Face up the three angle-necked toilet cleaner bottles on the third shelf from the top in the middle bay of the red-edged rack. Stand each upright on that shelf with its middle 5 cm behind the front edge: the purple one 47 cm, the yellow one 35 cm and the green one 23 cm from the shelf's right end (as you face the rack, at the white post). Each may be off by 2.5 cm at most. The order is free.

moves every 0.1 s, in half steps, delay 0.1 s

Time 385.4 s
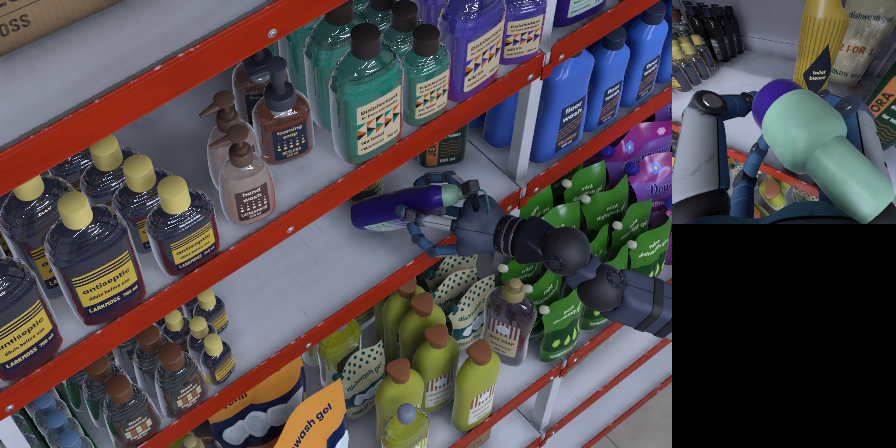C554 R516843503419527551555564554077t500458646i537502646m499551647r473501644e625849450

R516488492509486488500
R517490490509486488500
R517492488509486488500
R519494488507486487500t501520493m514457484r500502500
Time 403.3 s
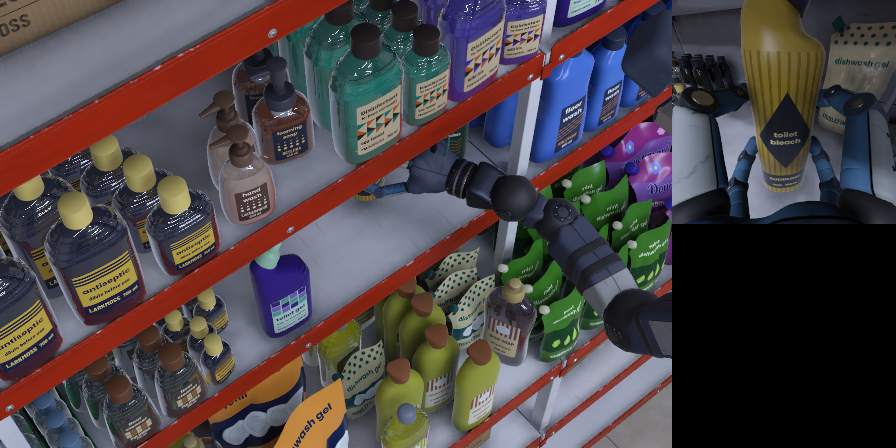C554 R498836532413502549536570561088t500446646i548505646m503550646r448496646e592842450

R498496501
hold
hold
hold
R493498478500506500500
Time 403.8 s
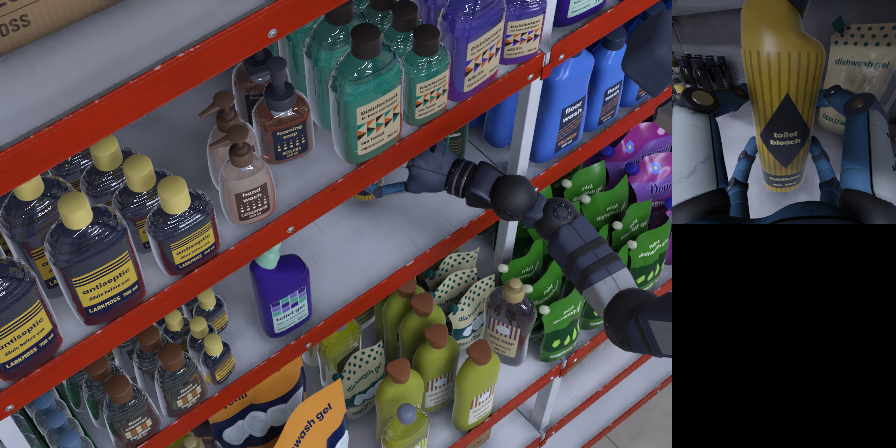C554 R497835532413502549536570561088t500446646i548505646m503550646r448496646e592842450

R487500450500514500500
R478502419500520500500
R476500404501524502500
R474500393501526502500
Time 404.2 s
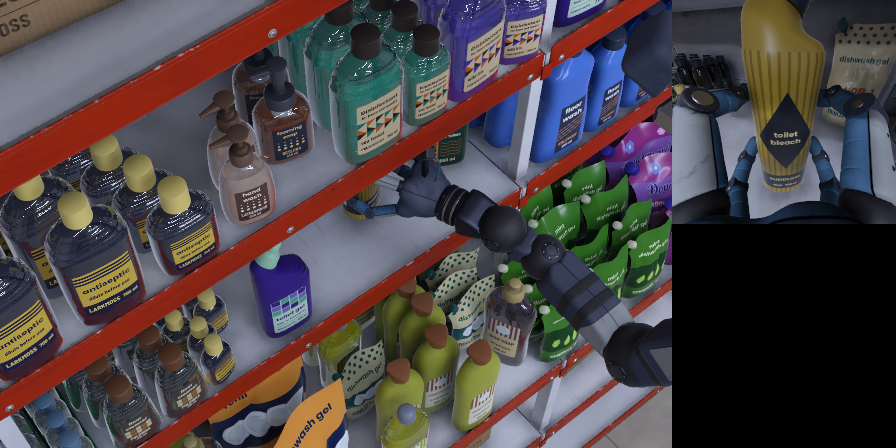C554 R495836522418503557542570558089t500446646i548505646m503550646r448496646e591847439

R476500394500528500500
R474500395500528500500
R476506402500526500500
R484520430502520500500
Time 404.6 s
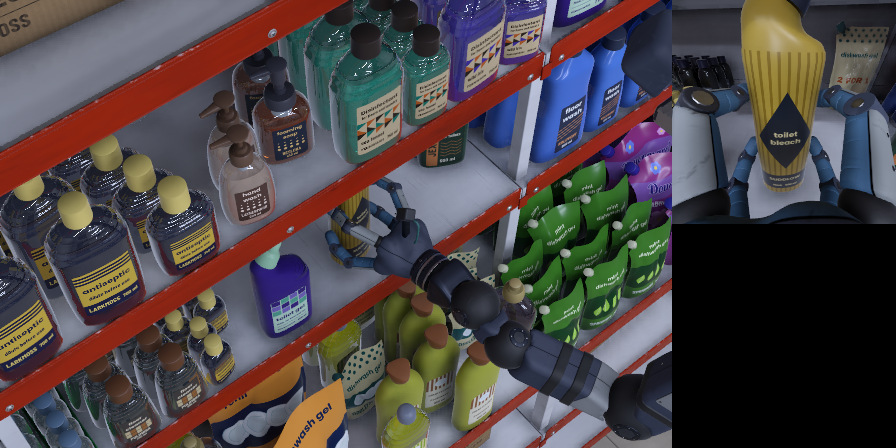C554 R489836497432502573553571547088t500446646i548505646m503550646r448496646e588851421

R490530463502510500500
R495520486500504500500
hold
R498500500
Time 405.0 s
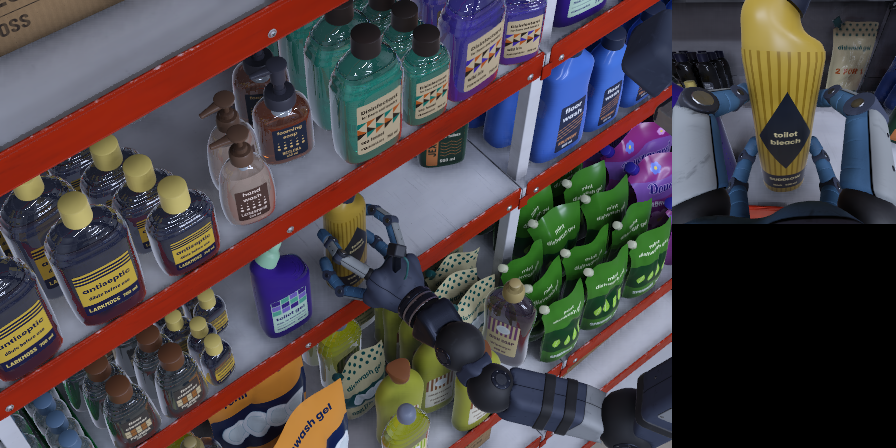C554 R488841490437502578556571543089t500446646i548505646m503550646r448496646e585851415

hold
hold
Rt501509499i486495498m491487498r513509498
Rt500501500i499500500m500500501r500500501
